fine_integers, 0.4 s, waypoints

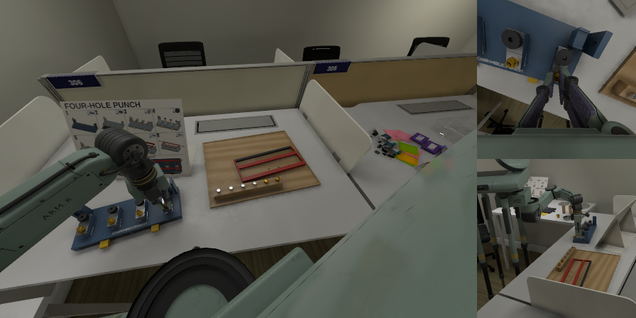R 547 35 72, 1 1 -100, 8 -100 -1, 8. Base. Head -32 48. Camera 222 -42 542, 57 -36 -74, -53 -85 0
54703,3541,7227,-31308,-1262,-157,791,0,0,0,-5599,8379

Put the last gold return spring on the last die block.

54764,3510,7127,-31339,-1265,6,1810,5,22,0,-5559,8379
